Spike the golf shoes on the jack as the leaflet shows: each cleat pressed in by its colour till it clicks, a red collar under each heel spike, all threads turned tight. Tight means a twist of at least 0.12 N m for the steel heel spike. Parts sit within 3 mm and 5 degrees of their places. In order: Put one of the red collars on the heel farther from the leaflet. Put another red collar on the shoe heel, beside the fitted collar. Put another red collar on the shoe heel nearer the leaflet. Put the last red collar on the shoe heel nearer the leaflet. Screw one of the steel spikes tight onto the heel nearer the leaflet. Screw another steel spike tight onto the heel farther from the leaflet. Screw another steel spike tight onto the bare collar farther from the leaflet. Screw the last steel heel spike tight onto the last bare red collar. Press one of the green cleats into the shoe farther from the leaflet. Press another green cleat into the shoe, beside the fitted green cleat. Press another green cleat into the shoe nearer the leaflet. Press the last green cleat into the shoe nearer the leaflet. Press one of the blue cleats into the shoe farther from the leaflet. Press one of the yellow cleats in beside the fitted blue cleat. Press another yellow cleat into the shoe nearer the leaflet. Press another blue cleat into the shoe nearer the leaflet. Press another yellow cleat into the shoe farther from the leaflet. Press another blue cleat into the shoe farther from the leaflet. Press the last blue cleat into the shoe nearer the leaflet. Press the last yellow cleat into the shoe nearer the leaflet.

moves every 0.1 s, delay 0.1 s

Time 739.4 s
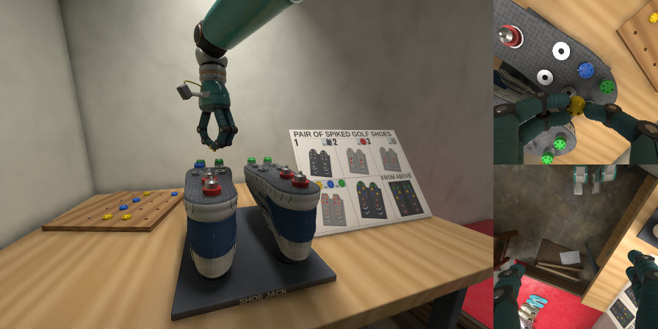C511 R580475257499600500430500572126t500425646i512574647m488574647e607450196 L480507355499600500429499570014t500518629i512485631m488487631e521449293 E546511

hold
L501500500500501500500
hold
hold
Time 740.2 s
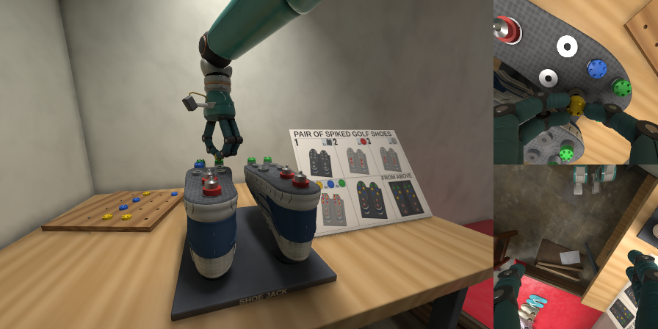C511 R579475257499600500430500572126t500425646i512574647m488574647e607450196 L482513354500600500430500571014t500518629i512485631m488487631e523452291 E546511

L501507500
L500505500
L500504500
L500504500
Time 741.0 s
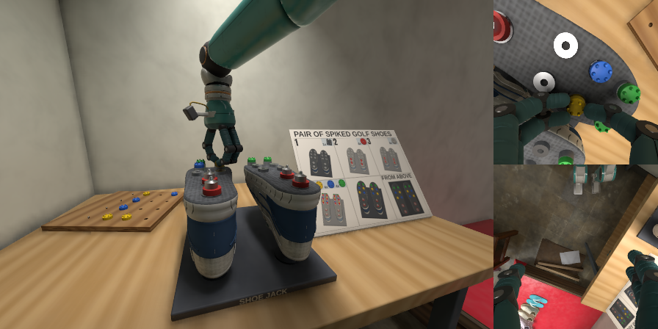C511 R579475257499600500430500572126t500425646i512574647m488574647e607450196 L482517354500600500430500571014t500518629i512485631m488487631e523455291 E546511

L500506500t500486493i500513493m500512493
L500508500t500482489i500516491m500515491
L500510500
L500511500
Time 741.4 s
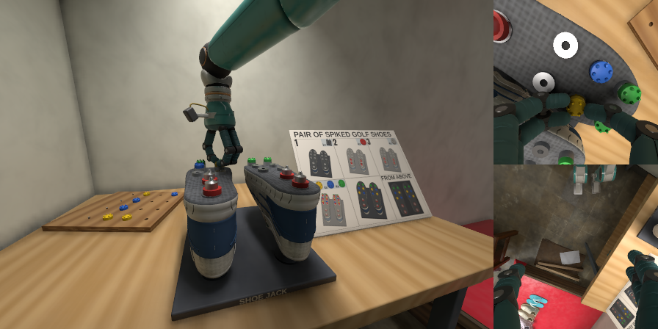C511 R580475257499600500430500572126t500425646i512574647m488574647e607450196 L482518355500600501430499571014t500517629i512485630m488487630e523455292 E546511

L501512500i500516492m500515492
hold
hold
L500508501
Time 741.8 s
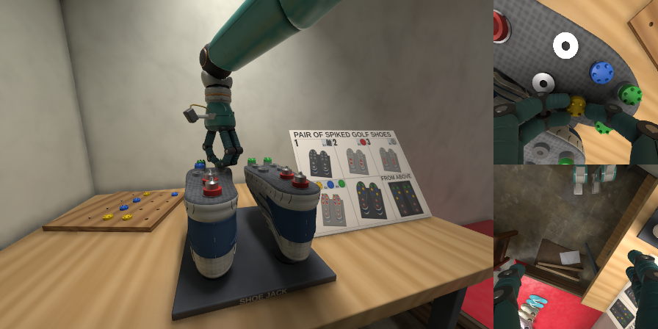C511 R580476257499600500430499572126t500425646i512574647m488574647e607450197 L482518355500600501430499571014t500518629i512486630m488487630e523456292 E546511

L500504501
L500501501
L500497501
L501497500
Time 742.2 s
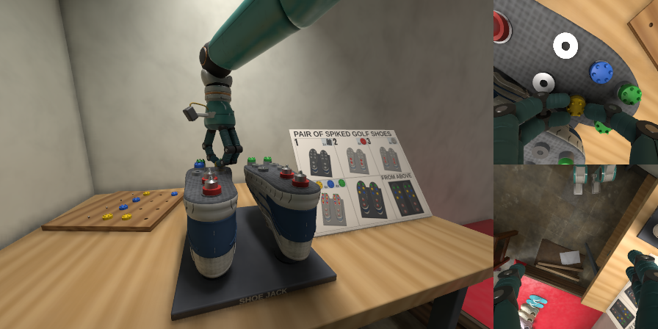C511 R579475257499600500430500572126t500425646i512574647m488574647e607450196 L482517354500600500430500571014t500517630i512486631m488487631e523455292 E546511

hold
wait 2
Lt500486491i500512493m500511493
Lt500495497i500504498m500504498
Lt500501500i500499500m500499500
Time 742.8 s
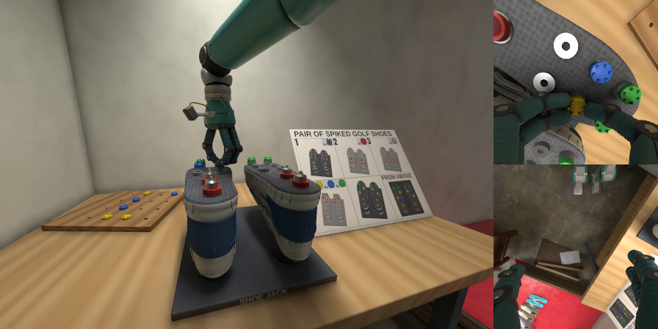C511 R579475257499600500430500572126t500425646i512574647m488574647e607450196 L482517354500600500430500571014t500517630i512486631m488487631e523455291 E546511

Lt500502500i500498500m500498500
Lt500504500i500496500m500496500
Lt500505500i500495500m500495500
L499501500t500505500i500494500m500492500
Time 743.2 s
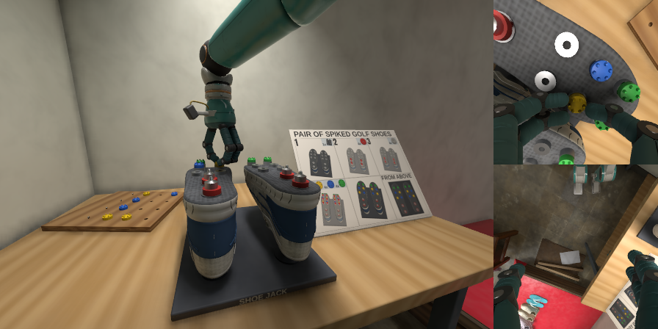C511 R579475257499600500430500572126t500425646i512574647m488574647e607450196 L482517354500600500430500571019t500520630i512483631m488485631e523455291 E546511

Lt500502499i500496499
hold
L500500500
Lm500500499
L500497500
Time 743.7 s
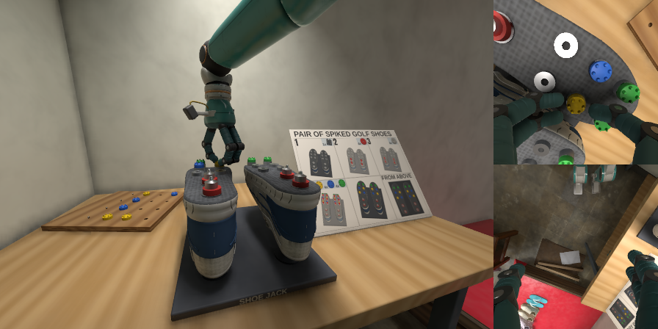C511 R579475257499600500430500572126t500425646i512574647m488574647e607450196 L482517354500600500430500571027t500523629i512479631m488478631e523455291 E546511

L500493500
L499487500500498500500e498489500
L496481501500497500500
L486479502500496500500
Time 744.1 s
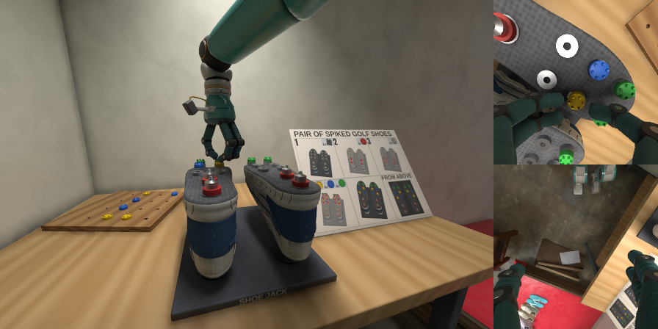C511 R579475257499600500430500572126t500425646i512574647m488574647e607450196 L482513354500600500429500570027t500523629i512479631m488479630e523452291 E546511

L472482503500495500500
L455489506500494500500
L442495508500494500500
L436499508500495500500
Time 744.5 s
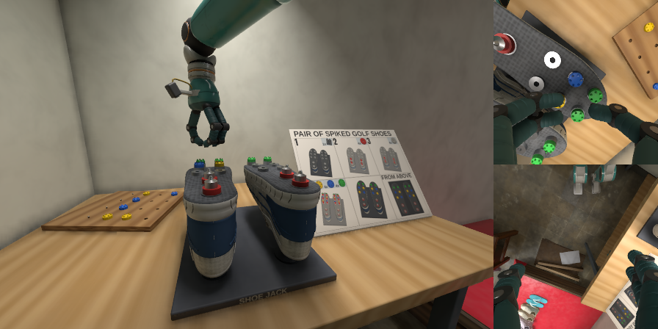C511 R579475257499600500430500572126t500425646i512574647m488574647e607450196 L470506356500600500424500565027t500523629i512479631m488479630e518447298 E546511

L437503508500495500500e468492542
L442517507500494501500e467501540
L448533506500494501500
L456545506500495501500
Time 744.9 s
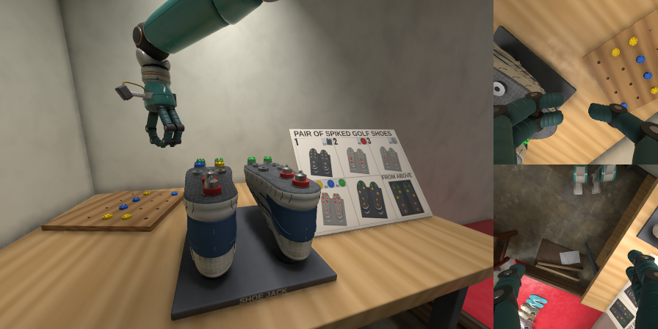C511 R579475257499600500430500572126t500425646i512574647m488574647e607450196 L443509359500600500419500558027t500523629i512479631m488479630e505444317 E546511

L462552505500495500500
L465553504501495500500
L467552503501494501500
L472546503500494501500
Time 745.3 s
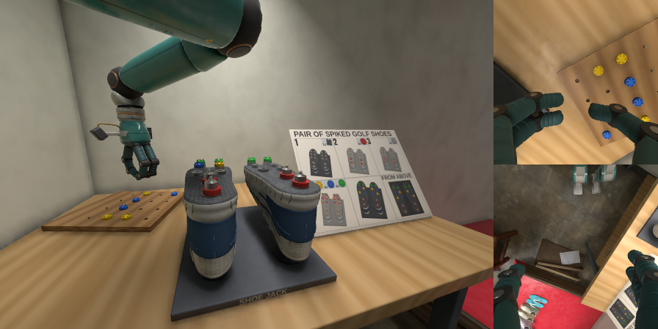C511 R580475257499600500430500572126t500425646i512574647m488574647e607450196 L425530361501600500414501552027t500523629i512479631m488479630e492456331 E546511

L477537502500495500500
L484526502501496500500
L489517501501496500500
L495509500
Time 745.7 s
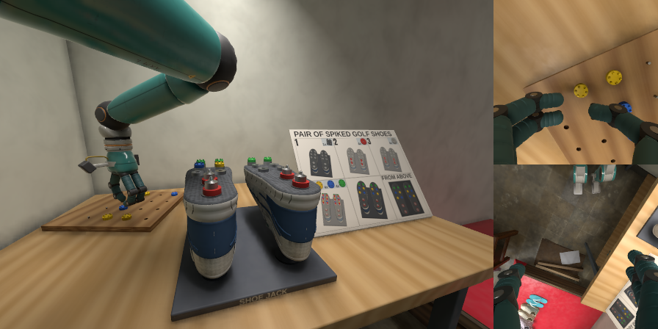C511 R579475257499600500430500572126t500425646i512574647m488574647e607450196 L415547362500600500411500545027t500523629i512479631m488479630e482467337 E546511

L499503500
hold
hold
L500508500
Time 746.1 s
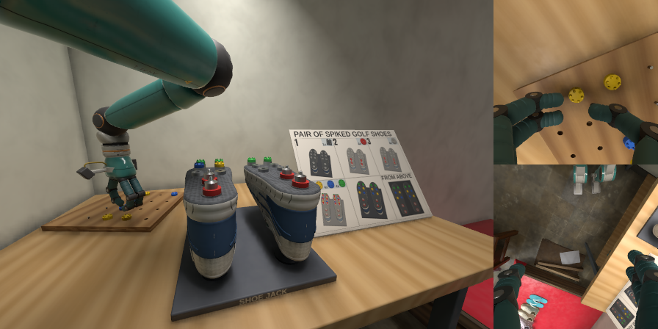C511 R579475257499600500430500572126t500425646i512574647m488574647e607450196 L413549362500600500410500543027t500523629i512479631m488479630e481469338 E546511

L500516500
L500517500
L500513501
L500509500
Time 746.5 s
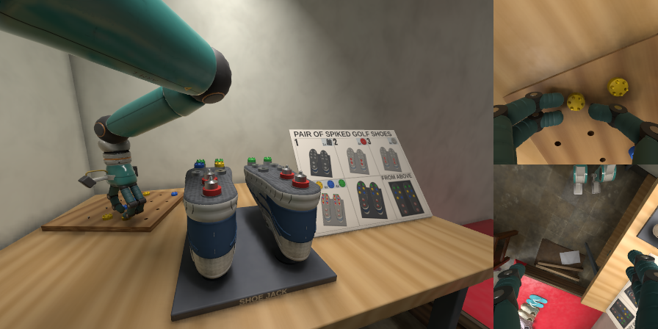C511 R579475257499600500430500572126t500425646i512574647m488574647e607450196 L413555362500600500410500543027t500523629i512479631m488479630e480472338 E546511

L500505500
L500503500
hold
hold
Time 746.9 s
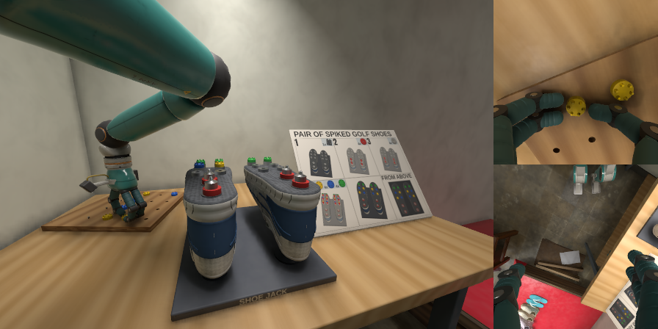C511 R579475257499600500430500572126t500425646i512574647m488574647e607450196 L413557362500600500410500543027t500523629i512479631m488479630e480474339 E546511

hold
Lt500495500i500505500m500505500
hold
Li500505500
Lt500497500i500505500m500505500
Li500505500m500505500
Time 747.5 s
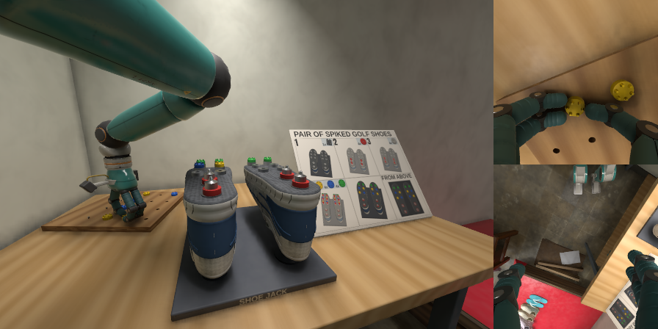C511 R579475257499600500430500572126t500425646i512574647m488574647e607450196 L413557362500600500410500543019t500519629i512483630m488483630e480474339 E546511

Lt500500501i500505500
Lt500502500i500499500m500505500
L500500500t500499499i500501499m500500499
Lt500496498i500502498m500501499
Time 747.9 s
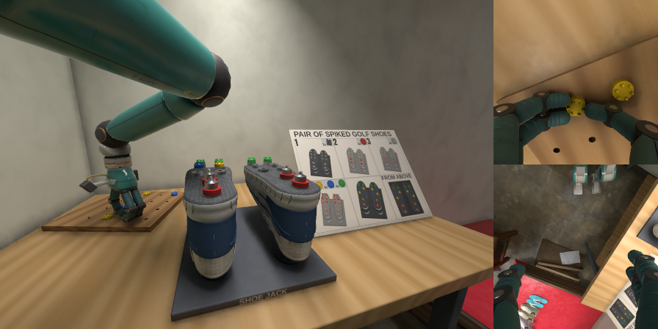C511 R579475257499600500430500572126t500425646i512574647m488574647e607450196 L413557362500600500410500543015t500519630i512486631m488487631e480474339 E546511

Lt500496498m500500499
L500498500t500498499i500502499
L500494500t500498499
L501488500
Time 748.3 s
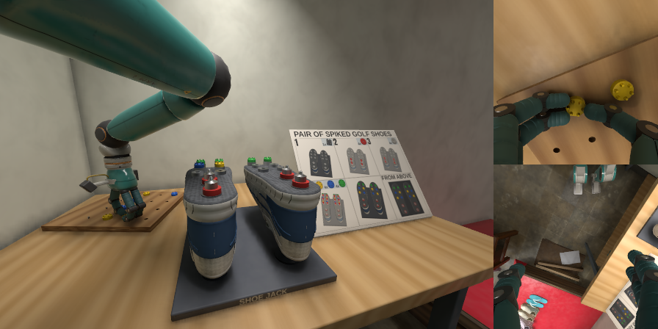C511 R579475257499600500430500572126t500425646i512574647m488574647e607450196 L413557362500600500410500543015t500518629i512485631m488486631e480473339 E546511

L502482500500501500500t500497499i500504499m500502499
L506476500500502500500e507482497
L512470500500503500500m500503499e513478494
L520463499499503500500i500504498e520475489
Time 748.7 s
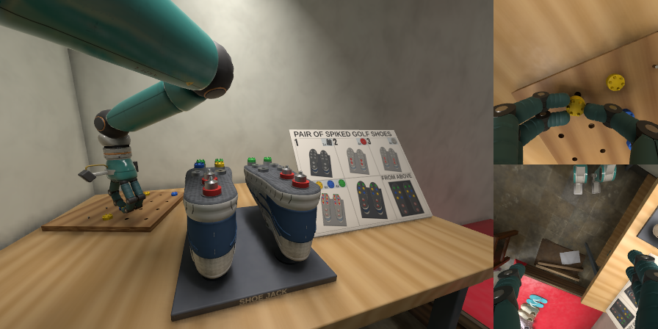C511 R579475257499600500430500572126t500425646i512574647m488574647e607450196 L415549362500600500410500544015t500518629i512485631m488486631e482468338 E546511

L527455499499503500500
L531449500500503500500
L532447499500503500500t500496499
L533448499500503500500
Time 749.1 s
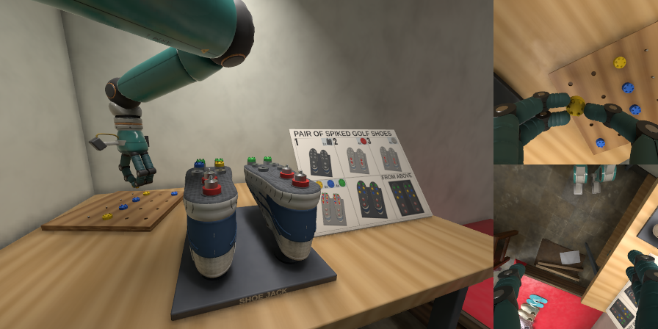C511 R579475257499600500430500572126t500425646i512574647m488574647e607450196 L425530362500600500413500549014t500518629i512486631m488487631e492456331 E546511

L535451499499503500500
L542460499499503500500m500503498
L551474499500503500500
L558486498500503500500
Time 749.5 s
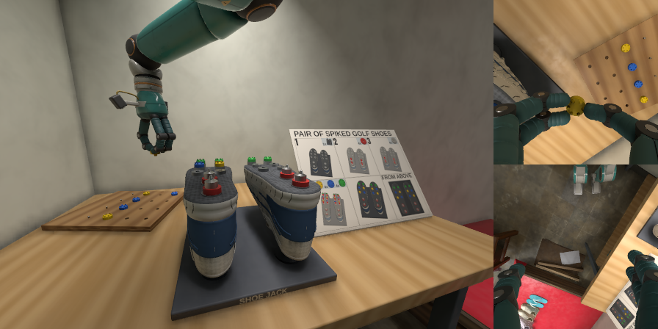C511 R579475257499600500430500572126t500425646i512574647m488574647e607450196 L442509362500600500415500553014t500518629i512485631m488487631e504445319 E546511

L561495498499503500500
L561499498499504499500
L561500499500504499500e520504467
L561500498500503500500e517504468
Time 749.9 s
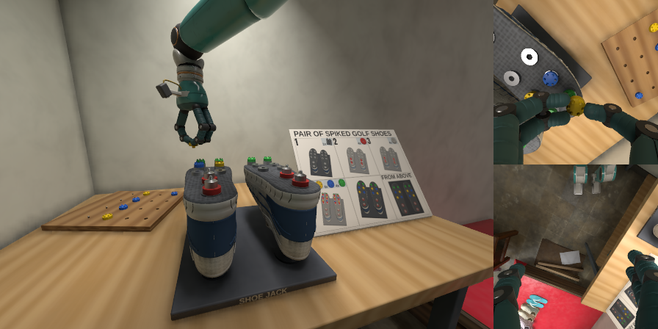C511 R580475257499600500430500572126t500425646i512574647m488574647e607450196 L471505361500600500418500557014t500518629i512486631m488487631e518447299 E546511

L561501498500503500500
L556502498500503499500
L547504498500503499500
L534506499500503499500
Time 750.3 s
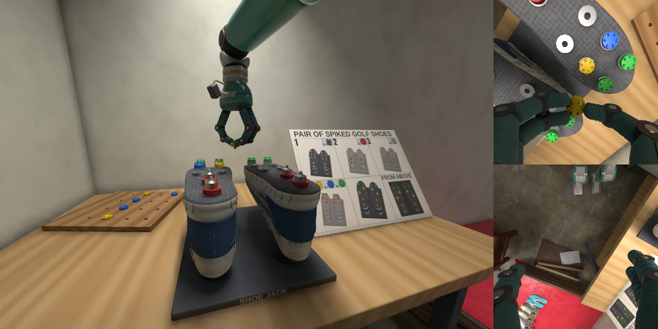C511 R580475257499600500430500572126t500425646i512574647m488574647e607450196 L497506360499600500421499561014t500517630i512486631m488487631e523451289 E546511

L522509500
L512508500500501500500
L504504500500501500500
hold
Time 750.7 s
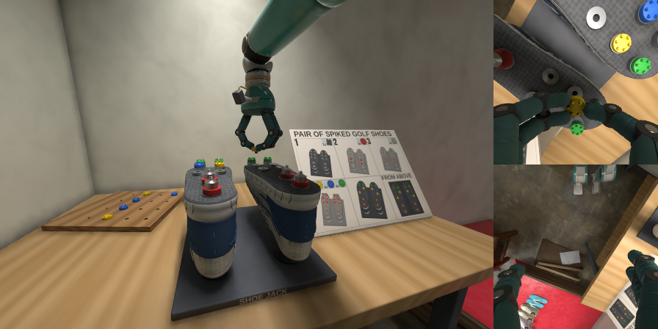C511 R579475257499600500430500572126t500425646i512574647m488574647e607450196 L505509360499600500422499563014t500517630i512486631m488487631e524453287 E546511

hold
hold
L500508500
L501515500
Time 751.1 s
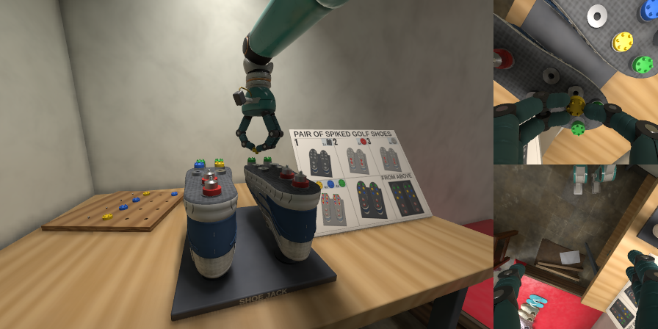C511 R579475257499600500430500572126t500425646i512574647m488574647e607450196 L505509360500600500423500563014t500517630i512486631m488487631e524453287 E546511

L501515500
L500510501
L500508500
L500506500
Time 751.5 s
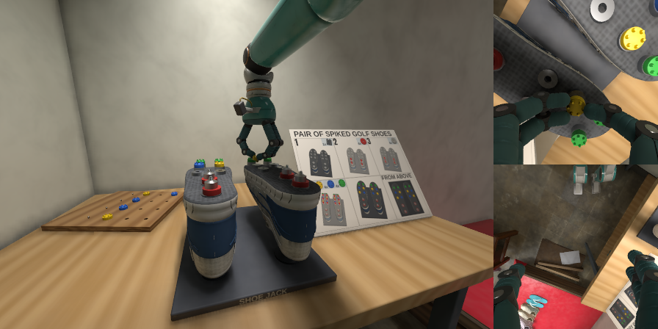C511 R579475257499600500430500572126t500425646i512574647m488574647e607450196 L505515360500600500423500563014t500517630i512486631m488487631e525456287 E546511

L500504500
L500503500
hold
hold
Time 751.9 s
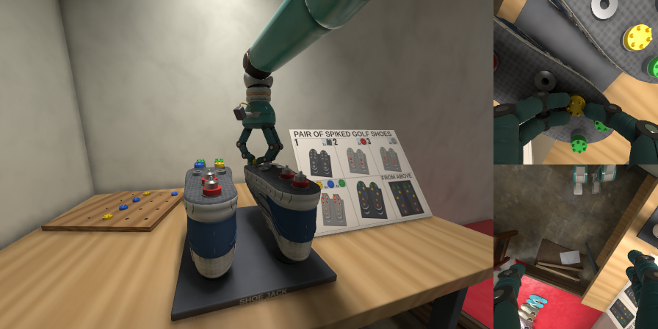C511 R579475257499600500430500572126t500425646i512574647m488574647e607450196 L505517360500600500423500563014t500518630i512486631m488487631e525458287 E546511

hold
L500503500t500492496i500508495m500507496
L500506500t500486492i500513492m500511494
L500507500t500483490i500516491m500514492
L500509500t500483489i500516491
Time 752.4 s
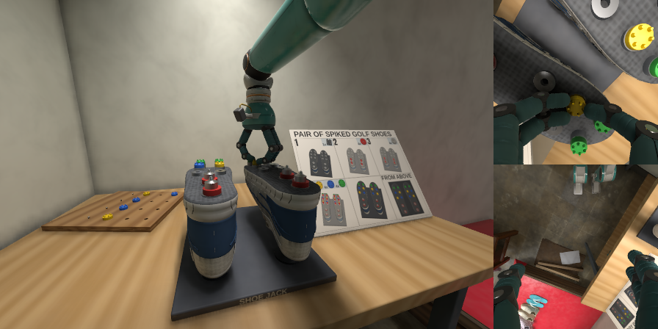C511 R579475257499600500430500572126t500425646i512574647m488574647e607450196 L505517360500600501423500563014t500517629i512486630m488487630e525458287 E546511

L500511500
L500512500
Lt500482489i500516492
hold
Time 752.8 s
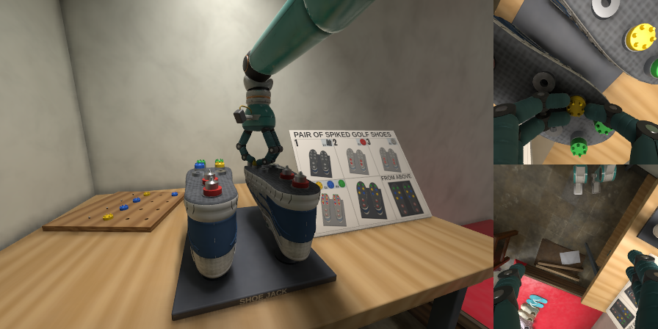C511 R580476257499600500430500572126t500425646i512574647m488574647e607450197 L505518360500600501423499563014t500518629i512486630m488487630e525459288 E546511

L501508500
L501504500
L501500500
L500497500
L500496500
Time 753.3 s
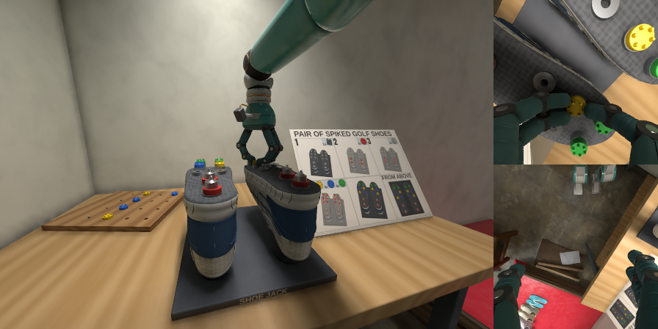C511 R579475257499600500430500572126t500425646i512574647m488574647e607450196 L505517360500600500423500563014t500517630i512486631m488487631e525458287 E546511

hold
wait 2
Lt500486491i500512493m500511493
L501497500t500495497i500504498m500504498
Lt500501500i500499500m500499500
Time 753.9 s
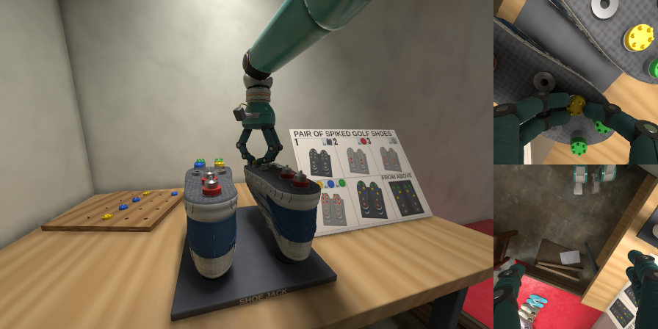C511 R579475257499600500430500572126t500425646i512574647m488574647e607450196 L505517360500600500423500563014t500517630i512486631m488487631e525458287 E546511

Lt500502500i500498500m500498500
Lt500504500i500496500m500496500
Lt500505500i500495500m500494500
Lt500505500i500494500m500493500
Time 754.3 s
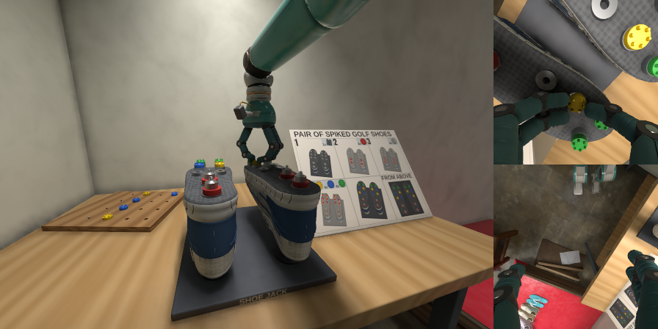C511 R579475257499600500430500572126t500425646i512574647m488574647e607450196 L506516360500600500423500563019t500520630i512483632m488485631e525458287 E546511

Lt500503499i500496499
Lt500501499
hold
hold
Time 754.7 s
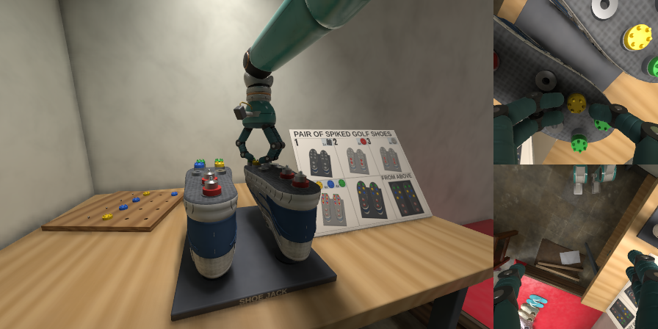C511 R579475257499600500430500572126t500425646i512574647m488574647e607450196 L505516360500600500423500563027t500523629i512479631m488479631e525458287 E546511

L500498500
L500494500
L499487501
L497482502e497487502
L490480506e495485508
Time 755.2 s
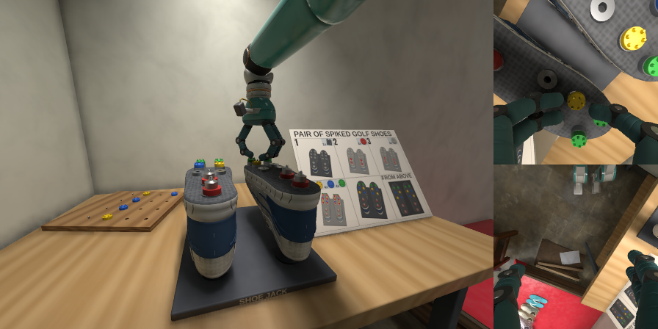C511 R579475257499600500430500572126t500425646i512574647m488574647e607450196 L505512360500600500423500563028t500523629i512478631m488478631e524454288 E546511

L479482513500499500500e492487517
L465488522e487490529
L454494529500499500500
L449499531
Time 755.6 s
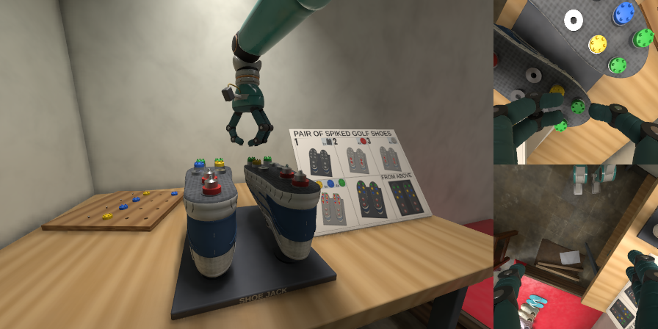C511 R580475257499600500430500572126t500425646i512574647m488574647e607450196 L496506366500600500422500563028t500523629i512478631m488478631e521450295 E546511

L449500531500499500500
L450500531
L450501531
L451509530
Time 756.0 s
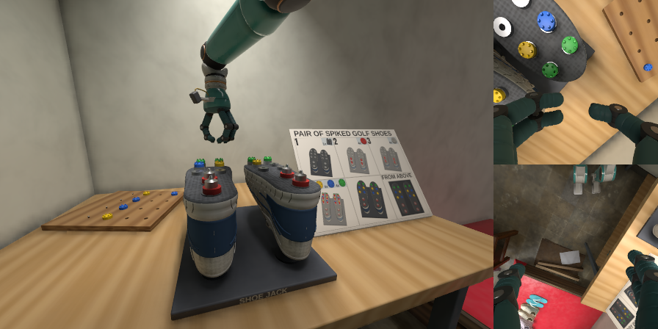C511 R579475257499600500430500572126t500425646i512574647m488574647e607450196 L474505379500600500421500562028t500523629i512478631m488478631e510449313 E546511

L453518528500499500500
L458530525
L463539523501499500500e469519526
L466544521
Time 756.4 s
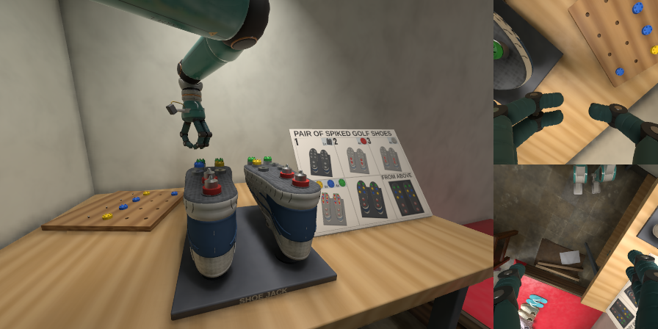C511 R579475257499600500430500572126t500425646i512574647m488574647e607450196 L453513392500600499421501561028t500523629i512478631m488478631e494454329 E546511

L468545520
L469547519501499500500
L469546519
L473539516
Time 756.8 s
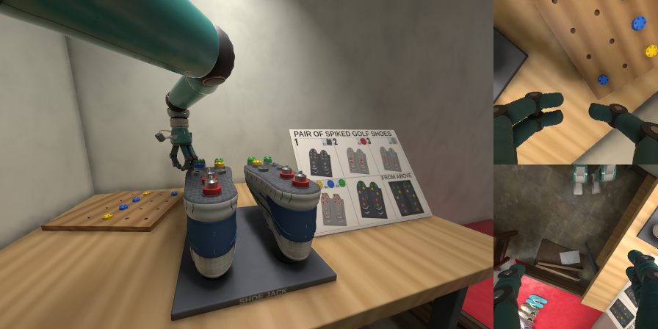C511 R580475257499600500430500572126t500425646i512574647m488574647e607450196 L439533401500600499420500560028t500523629i512478631m488478631e480466339 E546511

L479531513501499500500
L485522509
L490515506
L495507503
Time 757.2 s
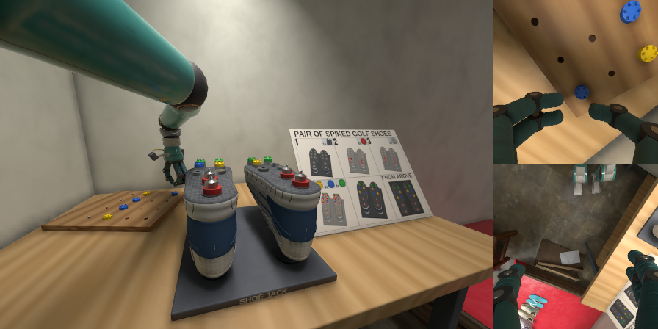C511 R579475257499600500430500572126t500425646i512574647m488574647e607450196 L429547406500600500419500559028t500523629i512478631m488478631e467476343 E546511

L499502501
hold
hold
L500508500
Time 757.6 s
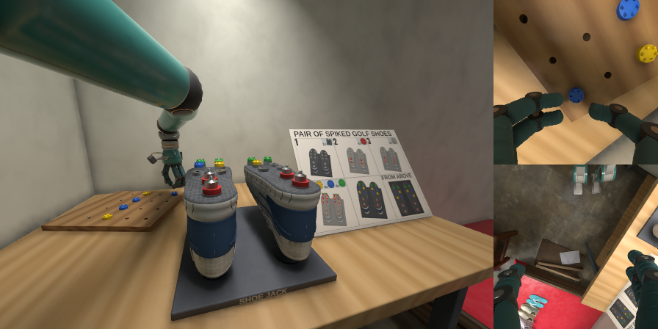C511 R580475257499600500430500572126t500425646i512574647m488574647e607450196 L428549407500600500419500559028t500523629i512478631m488478631e465477343 E546511

L500516500
L500517500
L501513500
L500509500
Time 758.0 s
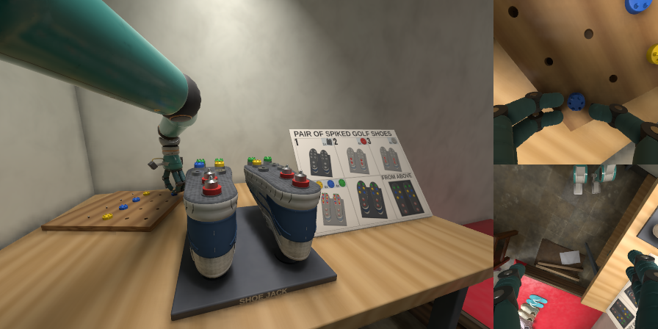C511 R579475257499600500430500572126t500425646i512574647m488574647e607450196 L428555407500600500419500559028t500523629i512478631m488478631e464481343 E546511

L500506500
L500503500
hold
hold
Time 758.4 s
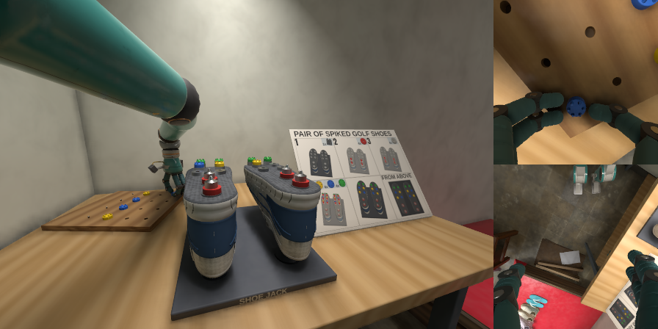C511 R579475257499600500430500572126t500425646i512574647m488574647e607450196 L428557407500600500419500559028t500523629i512478631m488478631e463482343 E546511

hold
Lt500493500i500505500m500506499
hold
Li500505500
Lt500497500i500505500m500505500
Lt500503500i500505500m500505500
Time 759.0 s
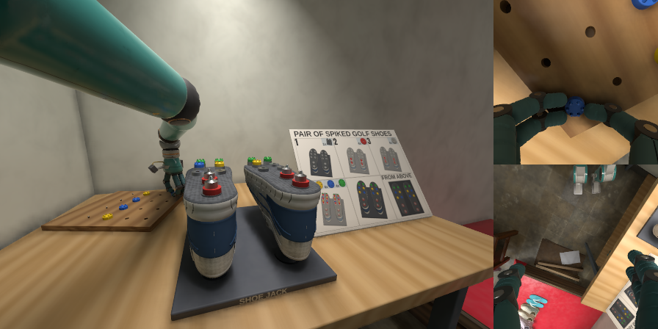C511 R579475257499600500430500572126t500425646i512574647m488574647e607450196 L428557407500600500419500559017t500518629i512483631m488483630e463482343 E546511

Li500502500m500505500
Lt500500499i500501499m500500499
Lt500496498i500501498m500500499
Lt500495498i500502498
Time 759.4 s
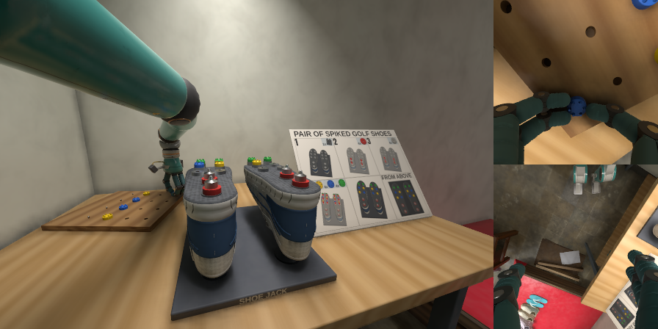C511 R580475257499600500430500572126t500425646i512574647m488574647e607450196 L428557407500600500419500559016t500520629i512486631m488487631e463482343 E546511

Lt500497499i500502499
L500498500i500503499
L500494500m500502500
L500488500500499500500t500497500
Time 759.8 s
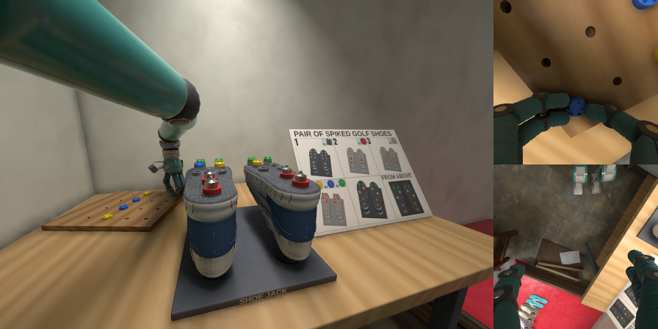C511 R579475257499600500430500572126t500425646i512574647m488574647e607450196 L428557407500600500419500559015t500518629i512485631m488486630e463482343 E546511

L501483499
L506478497500498500500t500497499i500504499m500502499
L514473494499497500500
L523467489499496500500i500504498
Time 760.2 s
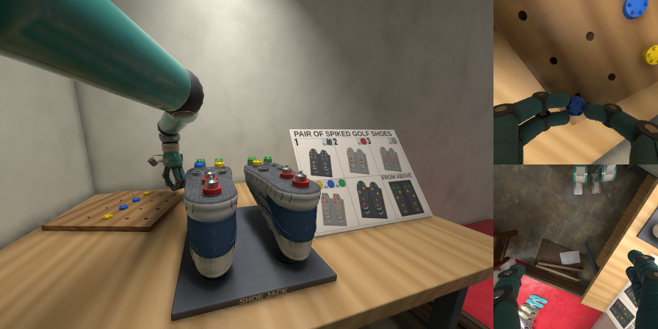C511 R579475257499600500430500572126t500425646i512574647m488574647e607450196 L429550407500600501418500558015t500518630i512485631m488486631e467478343 E546511

L530461485500496500500
L534456483500497500500t500497499
L535455482500497501500m500503498
L535455482499496501500
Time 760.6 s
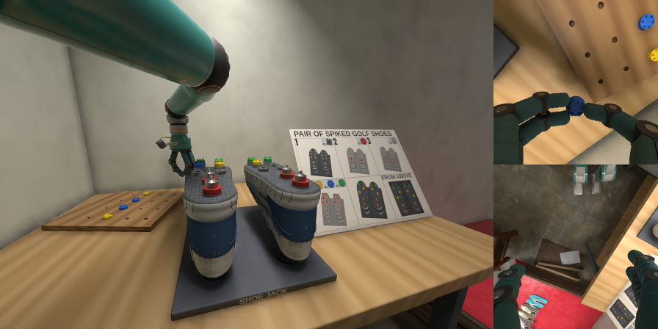C511 R579475257499600500430500572126t500425646i512574647m488574647e607450196 L441533401500600501415500553015t500518629i512485631m488486631e482466338 E546511

L535456483499496500500
L537458482499496500500i500504498
L540462480499496500500
L544469478499497500500
